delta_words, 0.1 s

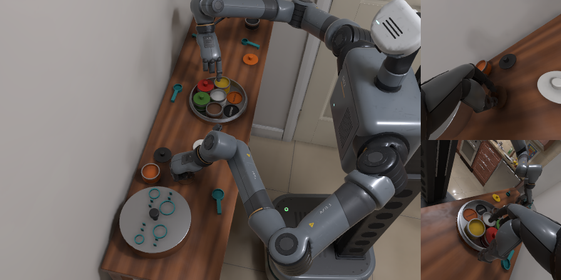R 13 1118 1056, -1 100 0, 18 1 -98, 50, tips 16 1 124, 28 91 125, 6 44 74, -13 40 66. L -78 1183 667, 0 100 -1, 100 0 -2, 1, tips 16 -33 123, 24 -58 124, 6 -44 72, -13 -40 64. Base. Camera 1209, 0 83 56, 100 0 0

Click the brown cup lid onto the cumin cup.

R left 4 down 11 away 2 cw 2 open 1t500500500i500500500m500500500r500500501 L up 1 away 1 close 1t503487496i499513495m500500498r500500498
